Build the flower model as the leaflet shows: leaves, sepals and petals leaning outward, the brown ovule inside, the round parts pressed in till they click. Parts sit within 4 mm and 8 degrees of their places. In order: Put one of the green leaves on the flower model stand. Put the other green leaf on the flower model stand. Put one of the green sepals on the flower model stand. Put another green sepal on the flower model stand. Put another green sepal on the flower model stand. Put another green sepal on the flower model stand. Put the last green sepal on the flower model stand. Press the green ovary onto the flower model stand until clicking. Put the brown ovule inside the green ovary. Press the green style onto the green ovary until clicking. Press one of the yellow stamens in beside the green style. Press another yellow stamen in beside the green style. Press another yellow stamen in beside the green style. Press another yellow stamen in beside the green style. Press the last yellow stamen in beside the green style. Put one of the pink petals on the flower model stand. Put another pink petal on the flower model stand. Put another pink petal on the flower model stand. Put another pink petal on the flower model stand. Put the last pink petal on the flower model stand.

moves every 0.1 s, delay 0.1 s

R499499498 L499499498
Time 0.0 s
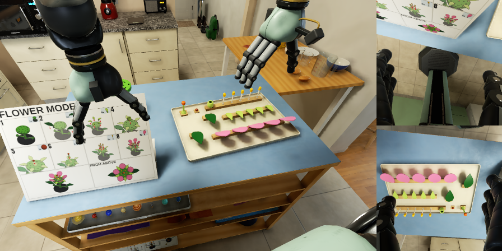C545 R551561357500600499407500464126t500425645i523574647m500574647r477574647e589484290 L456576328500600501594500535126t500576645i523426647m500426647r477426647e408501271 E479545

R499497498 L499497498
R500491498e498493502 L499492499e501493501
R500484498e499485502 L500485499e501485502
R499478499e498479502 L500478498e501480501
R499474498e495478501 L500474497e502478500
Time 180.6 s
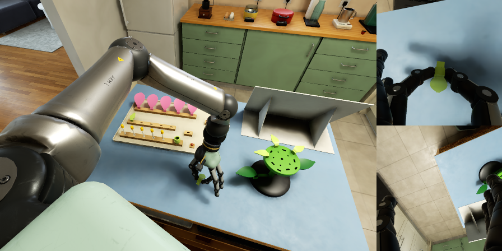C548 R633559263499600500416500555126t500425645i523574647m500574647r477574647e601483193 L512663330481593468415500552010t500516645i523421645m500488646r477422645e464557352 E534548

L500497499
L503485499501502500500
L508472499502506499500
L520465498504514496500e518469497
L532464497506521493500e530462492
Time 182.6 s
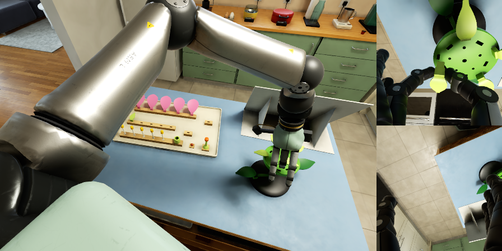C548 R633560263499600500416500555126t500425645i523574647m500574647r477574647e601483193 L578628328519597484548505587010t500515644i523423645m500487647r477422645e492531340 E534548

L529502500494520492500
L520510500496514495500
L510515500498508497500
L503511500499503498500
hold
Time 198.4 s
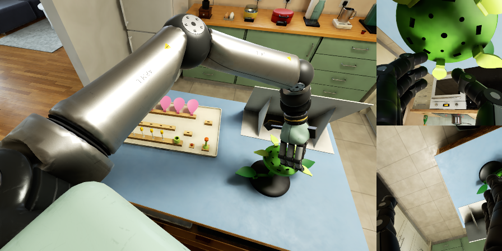C548 R633560263499600500416499555126t500425645i523574647m500574647r477574647e601483193 L588631331528589464573505569034t500527645i523475647m500475647r477475646e497541339 E534548

L460486519502486502500e460485516
L452491523503483503500
L449496524503481503500
L450500524502481504500
L451502525502481504500
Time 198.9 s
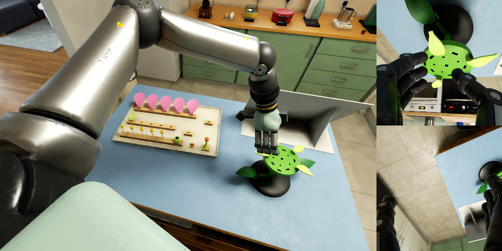C548 R633559263499600500416500555126t500425645i523574647m500574647r477574647e601483193 L567626343533592477549504587034t500527645i523475647m500475647r477475646e474534348 E534548

L451504525502482504500
L451505524502482504500e460500503
L451505524501482504500e465498500
L451505525501481505500e465501499
L451507524501481505500e466504498
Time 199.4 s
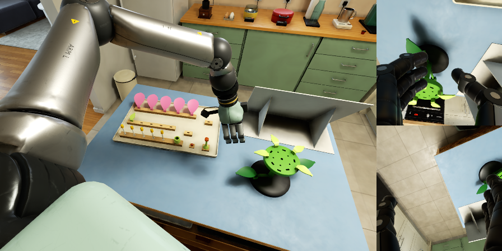C548 R633560263499600500416500555126t500425645i523574647m500574647r477574647e601483193 L540628357532594491515504599034t500527645i523475647m500475647r477475646e450534351 E534548

L452507524501482504500e468505497
L452507525501482504500e471506496
L452508524500481505500e472505495
L452508524500481505500e474504494
L452508525500481504500
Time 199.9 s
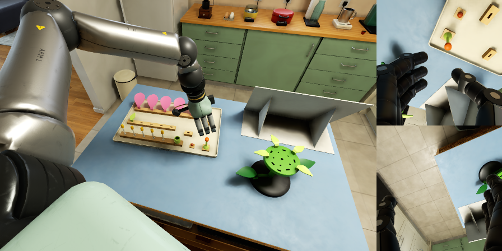C548 R634560263499600500416500555126t500425645i523574647m500574647r477574647e602483193 L514633371525597502479503598034t500527645i523475647m500475647r477475646e431537348 E534548

L453509524499482504500
L452510524499481505500
L453509525499481505500e483513495
L453509525499482504500e485512495
L453511524498482504500
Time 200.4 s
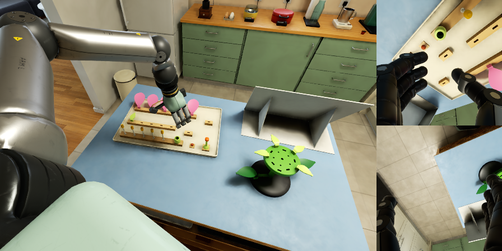C548 R634559263499600500416500555126t500425645i523574647m500574647r477574647e602483193 L488638386516598507447502585034t500527645i523475647m500475647r477475646e418541345 E534548

L453510525498481504500
L453511524498481504500
L453511524498482503500
L453512525498482503500
L453512525498481503500
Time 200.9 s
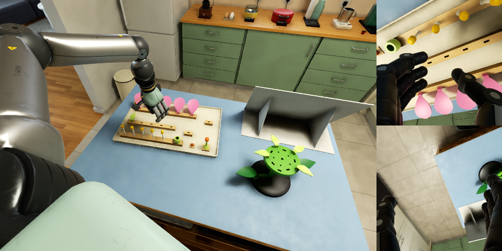C548 R634559263499600500416500555126t500425645i523574647m500574647r477574647e602483193 L463645400508599507421502561034t500527645i523475647m500475647r477475646e412546342 E534548

L453513525498481503500
L455513524497482503500
L457514523497483503500
L458516522498484502500
L466516517498487502500
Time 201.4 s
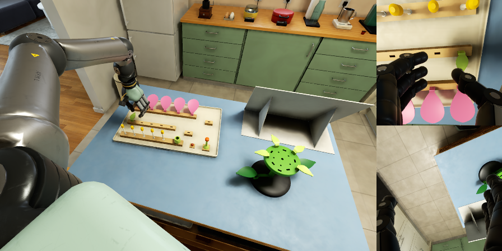C548 R634559263499600500416500555126t500425645i523574647m500574647r477574647e602483193 L438653414502600502405501531034t500527645i523475647m500475647r477475646e417552345 E534548

L475516512499490502500
L487511507500494501500
L494504502
hold
hold
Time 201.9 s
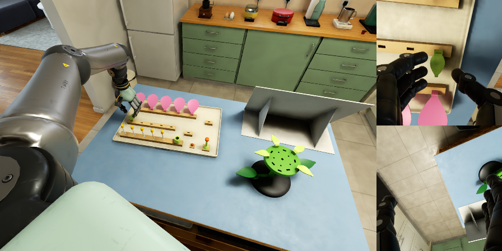C548 R634559263499600500416500555126t500425645i523574647m500574647r477574647e602483192 L428660419500600500402500518034t500527645i523475647m500475647r477475646e427559348 E534548

hold
hold
L501499498
L502499497
L502498497
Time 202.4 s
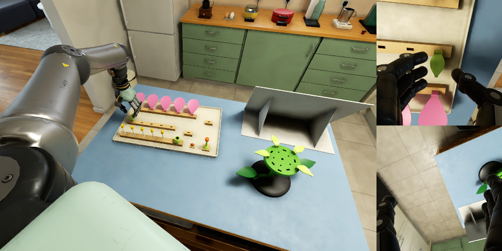C548 R634559263499600500416500555126t500425645i523574647m500574647r477574647e602483193 L428660419500600500402500518034t500527645i523475647m500475647r477475646e427559348 E534548

hold
hold
hold
L501500498
L501505498
L500511498
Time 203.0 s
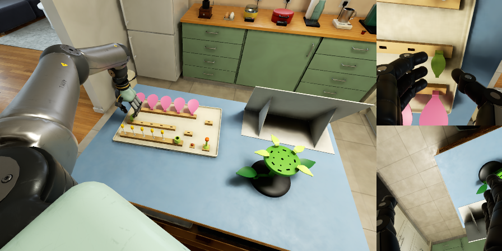C548 R634559263499600500416500555126t500425645i523574647m500574647r477574647e602483193 L429660419500600500402500518034t500527645i523475647m500475647r477475646e427559348 E534548

L500513498
L500512498
L501509498
L501505498
L500501498
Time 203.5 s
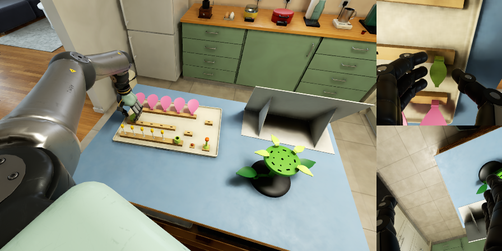C548 R634559263499600500416500555126t500425645i523574647m500574647r477574647e602483193 L429667418500600500402500518034t500527645i523475647m500475647r477475646e429564349 E534548

hold
Lt500499500i500502500m500502500r500501500
Lt500496500i500505500m500505500r500504500
Li500505500
Lt500496500i500505500m500505500r500504500
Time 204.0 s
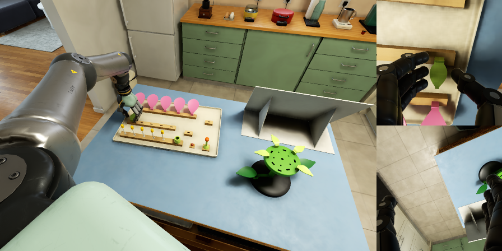C548 R634559263499600500416500555126t500425645i523574647m500574647r477574647e602483193 L429667418500600500402500518030t500525645i523478647m500478647r477477646e429564349 E534548

Lt500496500r500504500
Lt500500501i500501500m500501500r500499500
Lt500498499i500501499m500501499r500500499
Lt500496499i500502499m500502499r500501500
hold
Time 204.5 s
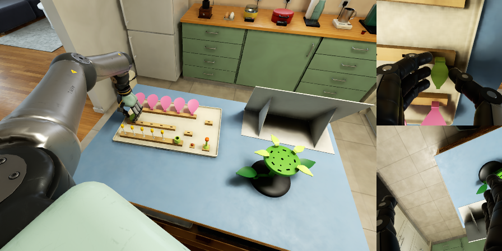C548 R634559263499600500416500555126t500425645i523574647m500574647r477574647e602483193 L429667418500600500402500518024t500522645i523482646m500480646r477480646e429564349 E534548

L500495498t500496499i500502500m500504499r500502500
L501490498r500502500
L501484498i500502500m500505499
L501482498
L500488498r500501500
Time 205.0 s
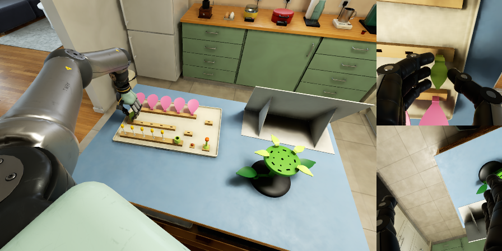C548 R634559263499600500416500555126t500425645i523574647m500574647r477574647e602483193 L429663418500600500402500518023t500521644i523484646m500480646r477482646e428562348 E534548

Lt500496499
hold
Lm500505499
L502497497500502500500
L509491492500507500500
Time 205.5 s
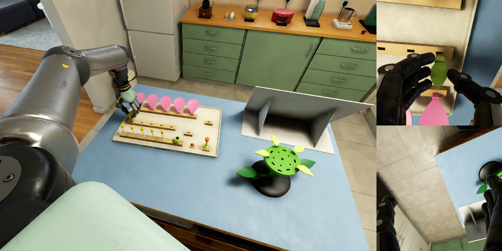C548 R634559263499600500416500555126t500425645i523574647m500574647r477574647e602483193 L429661418500600500402500519022t500520644i523485646m500480647r477483646e427560348 E534548

L519484485500513500500
L533480476500522500500
L545479469499529500500e486479496
L553479465499534500500e493480497
L554481464499536500500e499484499
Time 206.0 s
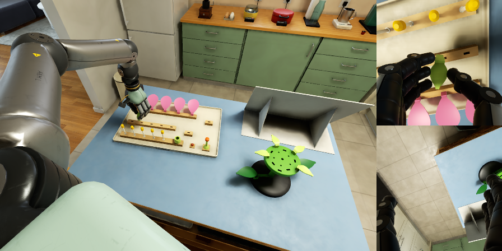C548 R634559263499600500416500555126t500425645i523574647m500574647r477574647e602483193 L445652408500600500416500554022t500520644i523485646m500480647r477483646e419552345 E534548

L555481463499537500500e504487501
L554481464499537499500e512487504
L555481463499537499500e518487506
L555482462499537500500i500501500m500507498r500501500e522486507
L555482463499537500500e528486508
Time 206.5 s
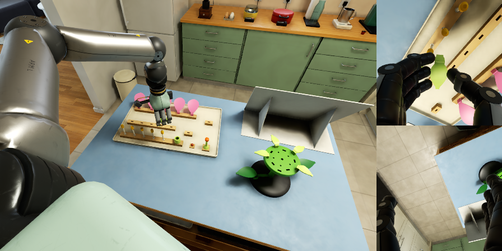C548 R634560263499600500416500555126t500425645i523574647m500574647r477574647e602483193 L475643388499600500471500596022t500520644i523485646m500480647r477483646e420543346 E534548

L555482463499537500500e532486508
L554483463499536500500e534485507
L554484463499536499500
L555484463499537499500
L554485463500537500500
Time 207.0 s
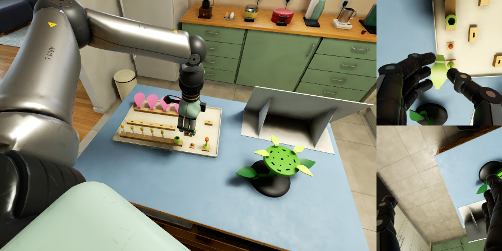C548 R634560263499600500416500555126t500425645i523574647m500574647r477574647e601483193 L505634368499600500540500592022t500520644i523486646m500481647r477484646e437535350 E534548

L555484463500537500500e550484499
L554485463499537499500e552484495
L554486464500537499500
L554487464500537499500
L554489463500537499500
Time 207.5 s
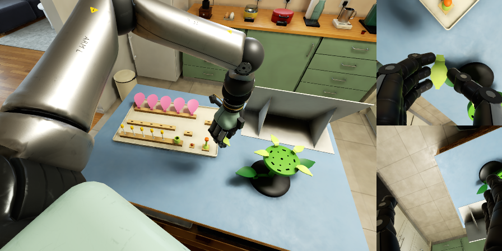C548 R633560263499600500416500555126t500425645i523574647m500574647r477574647e601483193 L535626348499600502590500543022t500520644i523486646m500481647r477484646e464527348 E534548

L555490463500537499500
L555492463500538500500e556491475
L554495464500537499500e554493471
L548502467500533499500
L539508473500527499500
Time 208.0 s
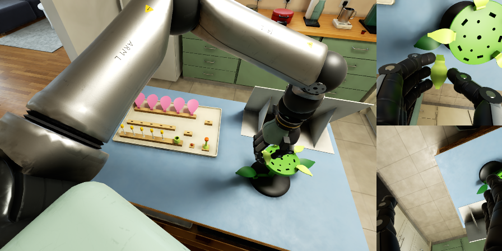C548 R633560263499600500416500555126t500425645i523574647m500574647r477574647e601483193 L565622328500600502597500475022t500520644i523486646m500481647r477484646e493522336 E534548

L523515483500518499500
L510519492500509499500
L501513498
hold
hold
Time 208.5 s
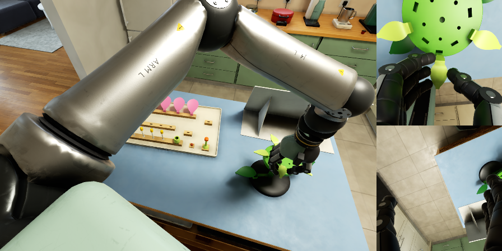C548 R633559263499600500416500555126t500425645i523574647m500574647r477574647e601483193 L574630322501600502588500453022t500520644i523486646m500481647r477484646e506526329 E534548

hold
hold
hold
L497500500
L496500501
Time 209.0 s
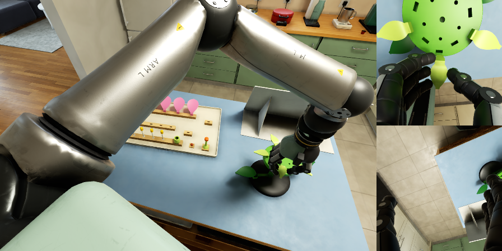C548 R633559263499600500416499555126t500425645i523574647m500574647r477574647e601483193 L574630322501600502588500453022t500520644i523486646m500481647r477484646e505526329 E534548

hold
hold
hold
L500500501499500500500
L502501503
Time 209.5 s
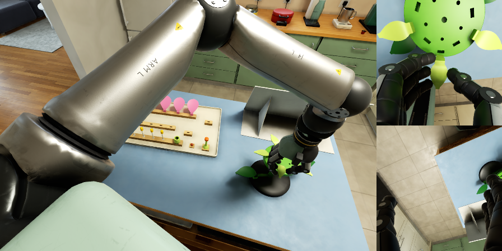C548 R633559263499600500416500555126t500425645i523574647m500574647r477574647e601483193 L574630322501600502588500453022t500520644i523486646m500481647r477484646e505527330 E534548

hold
L499501501
L498502500
L498502500
L498503500
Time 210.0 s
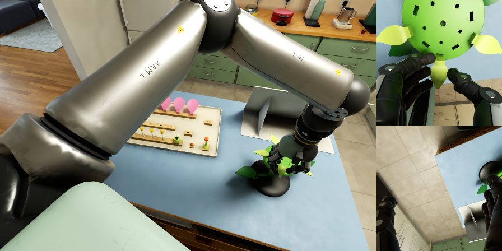C548 R633559263499600500416500555126t500425645i523574647m500574647r477574647e601483193 L575631323501600501588499453022t500520644i523486646m500481647r477484646e506528330 E534548

L499504500
hold
hold
hold
L498502500
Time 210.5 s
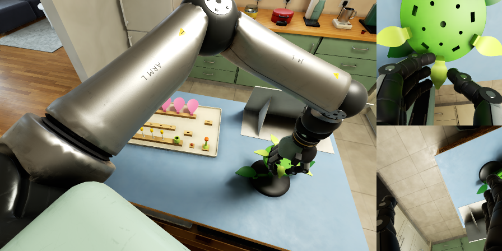C548 R633559263499600500416500555126t500425645i523574647m500574647r477574647e601483193 L575632323501600501588500453022t500520644i523486646m500481647r477484646e506529330 E534548

L498505500
L499505500
L499503500t500498500m500506498
Lt500499500m500502500
Lt500500499m500499500
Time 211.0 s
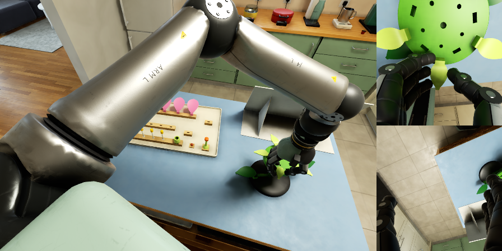C548 R633559263499600500416500555126t500425645i523574647m500574647r477574647e601483193 L575635324501600501588500453022t500521645i523486646m500481647r477484646e507530330 E534548

L498500500t500501500i500499500r500499500
Li500498500m500499500r500498500
Lt500501500m500499500
Lt500503500i500496500m500497500r500496500
Lt500506500i500492500m500495499r500493500
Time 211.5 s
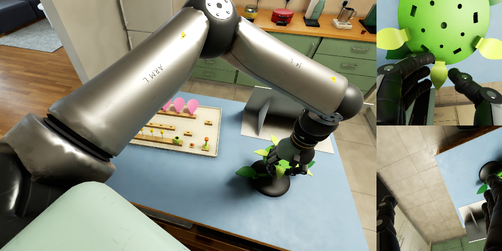C548 R633559263499600500416500555126t500425645i523574647m500574647r477574647e601483193 L575635324501600501588499453026t500522644i523484646m500479647r477482646e507530330 E534548

Li500492500
Lt500503501i500494501m500498500
L499497499t500501500r500498500
L498486500
L495474502500499500500i500499500
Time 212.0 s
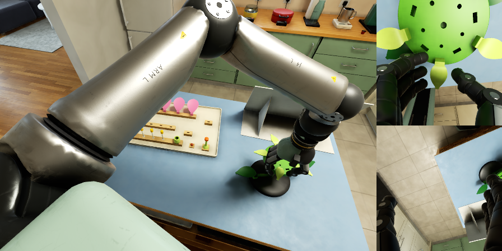C548 R633559263499600500416500555126t500425645i523574647m500574647r477574647e601483193 L575634323501600501588500453035t500527645i523476647m500474647r477476646e507530330 E534548

L479473512500493500500r500499500
L462481523500487501500t500502500i500497500m500498500r500498500
L451494532499483500500r500497500
L447506535499482500500
L447514534500481501500e457506522
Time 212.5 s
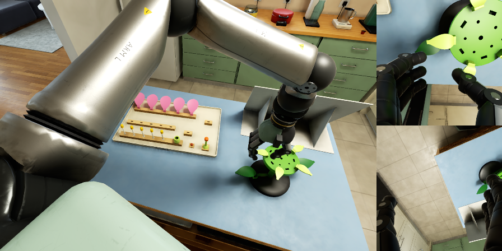C548 R633559263499600500416499555126t500425645i523574647m500574647r477574647e601483193 L558625335501600501596499473037t500528645i523473647m500473647r477473646e492524338 E534548

L448517533500481501500e458508519
L448519532500482501500e457512517
L448521532500482501500e458513514
L448521533500482500500
L449521533500482500500
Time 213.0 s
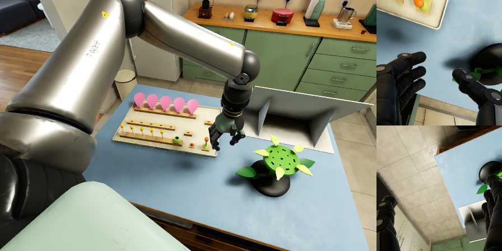C548 R633560263499600500416499555126t500425645i523574647m500574647r477574647e601483193 L531636353500600500600500508038t500529645i523473647m500473647r477472646e467529348 E534548

L449524532500482500500
L449524532500482500500e459526505
L450524532500482500500
L452524531501482500500e466524500
L456523527501484501500e472524499
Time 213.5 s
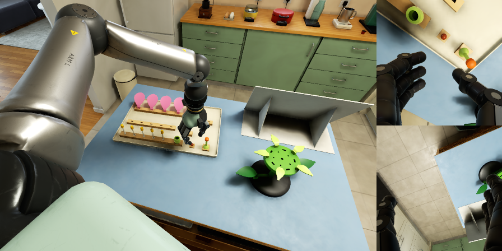C548 R633559263499600500416500555126t500425645i523574647m500574647r477574647e601483193 L504649372501600500591500541038t500529645i523473647m500473647r477472646e444540351 E534548

L462522523500487501500
L473518517500490500500
L482514511501493500500
L491507505
hold
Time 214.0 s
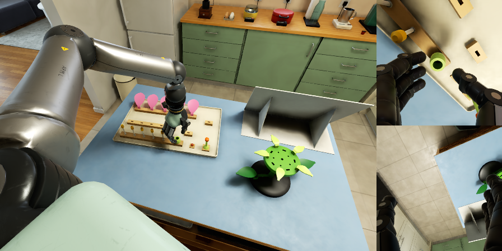C548 R634560263499600500416500555126t500425645i523574647m500574647r477574647e602483193 L488660382500600500581500558038t500529645i523473647m500473647r477472646e433549350 E534548

L499499499500500500500
hold
L500500499
L500505498
L499511498
L499514499
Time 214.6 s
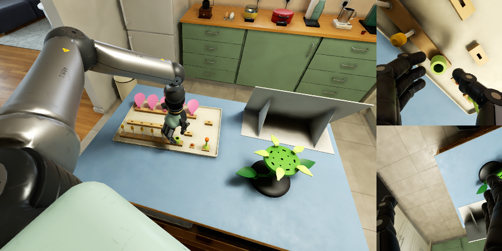C548 R634560263499600500416500555126t500425645i523574647m500574647r477574647e602483193 L488662382500600500581500558038t500529645i523473647m500473647r477472646e433550350 E534548

L500513499
L500510498
L500505499
L499502499
L499500499
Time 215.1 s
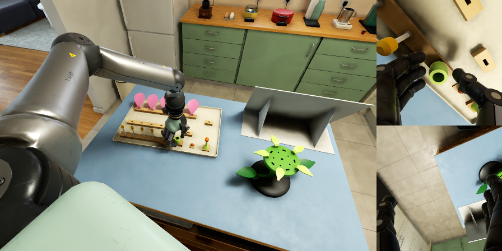C548 R634560263499600500416500555126t500425645i523574647m500574647r477574647e602483193 L488667382500600500581500558038t500529645i523473647m500473647r477472646e435554351 E534548

hold
Lt500499500i500502500m500502500r500501500
Lt500496500i500505500m500506500r500505500
Li500505500r500508500
Lt500496500i500505500m500506500r500504500
Lt500496500i500505500m500505500r500504500
Lt500496500i500504500r500504500
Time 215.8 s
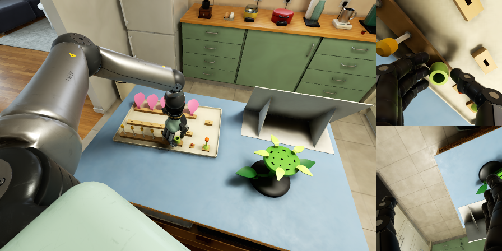C548 R634560263499600500416500555126t500425645i523574647m500574647r477574647e602483193 L488668382500600500581500558029t500525645i523478647m500478647r477478646e434554351 E534548

Lt500496501m500501500
Lt500498500m500503499r500499500
Lt500495498i500502499m500505498r500500499
Lt500494497m500506498r500501499
Lt500493497i500504499m500507498r500503499
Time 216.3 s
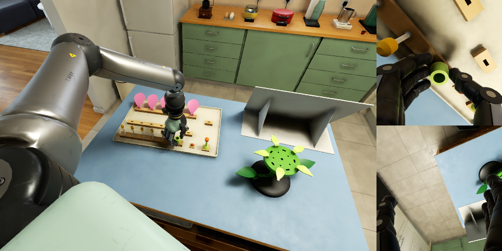C548 R634560263499600500416500555126t500425645i523574647m500574647r477574647e602483193 L488668382500600500581500558025t500522645i523482646m500480647r477480646e434554351 E534548

L500495499t500494498m500508498r500503500
L500490499
L500486499t500495499
L500484499
L500489499
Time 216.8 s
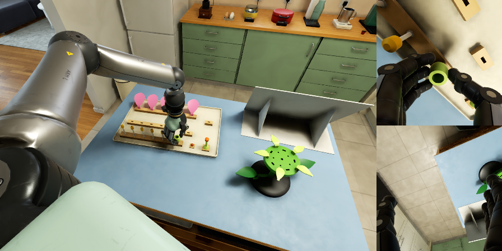C548 R634560263499600500416500555126t500425645i523574647m500574647r477574647e602483193 L488664382500600500581500558024t500521644i523485645m500479647r477484645e433552351 E534548

L499496499
hold
hold
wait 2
L500499498
L501499498
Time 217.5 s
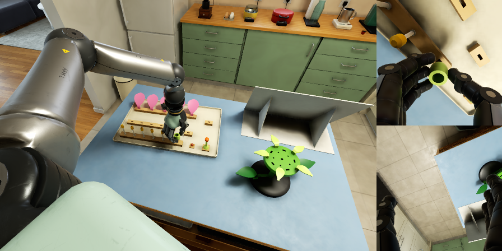C548 R634560263499600500416500555126t500425645i523574647m500574647r477574647e602483193 L488662382500600500581500558024t500521644i523485645m500479647r477484645e433551350 E534548

hold
hold
hold
L503486497500501500500
L509472495500503500500
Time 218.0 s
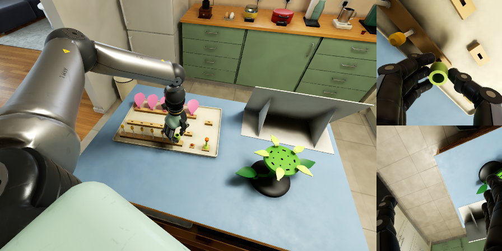C548 R634560263499600500416500555126t500425645i523574647m500574647r477574647e602483193 L488661382500600500581500558024t500521644i523485645m500479647r477484645e433551350 E534548

L523463489500506500500e511479501
L536462482500510501500
L547463478500513501500
L552467475499514501500
L555471475499515501500
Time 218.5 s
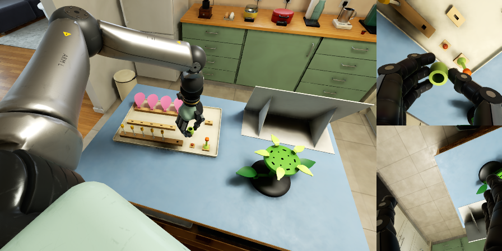C548 R634559263499600500416500555126t500425645i523574647m500574647r477574647e601483193 L506642374499600500590500543024t500521644i523486645m500479647r477484645e440541351 E534548

L555474474499516501500
L556475473499516500500
L555478473499516500500e554485491
L557480473500516501500e559482485
L557481473500516501500e560480479
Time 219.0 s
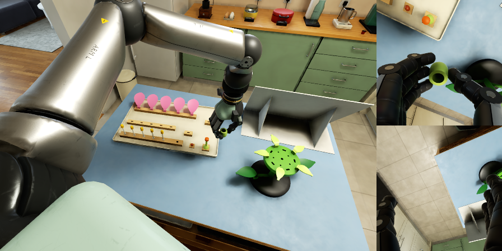C548 R633559263499600500416500555126t500425645i523574647m500574647r477574647e601483193 L536629359497600499599503515024t500521644i523486645m500479647r477484645e466533349 E534548

L558483473500517500500e559485475
L558485473500517500500m500510498
L558490472500517500500
L557494473500516500500
L550503476500514500500
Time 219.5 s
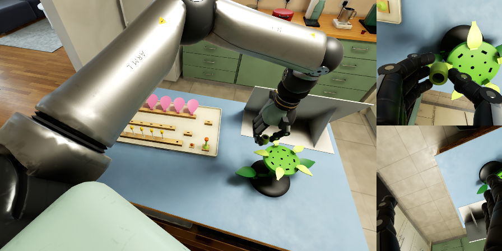C548 R633560263499600500416500555126t500425645i523574647m500574647r477574647e601483193 L568622345496600500598504483023t500521644i523486645m500480648r477484645e498526335 E534548

L540512480500512500500
L522519489500507499500
L508520495500503499500
L499512500
L497504500
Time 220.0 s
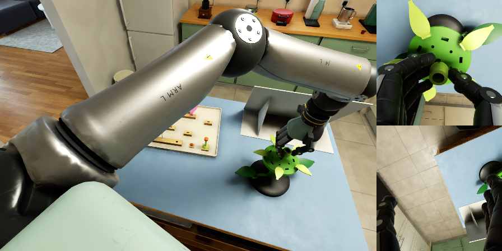C548 R633560263499600500416499555126t500425645i523574647m500574647r477574647e600483193 L583630338495600500595505468023t500521644i523486645m500480648r477484645e516534322 E534548

hold
L499499499
hold
hold
L497501500
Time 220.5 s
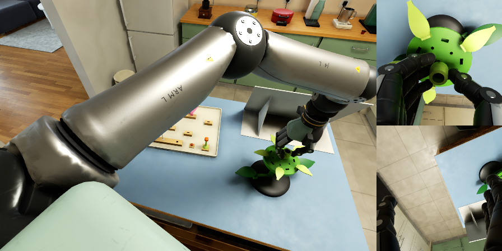C548 R633560263499600500416499555126t500425645i523574647m500574647r477574647e601483193 L583630338495600501595505469023t500521644i523486645m500480648r477484645e516535322 E534548

L497503500
L498504499
L498503499
L498502499
L498502499
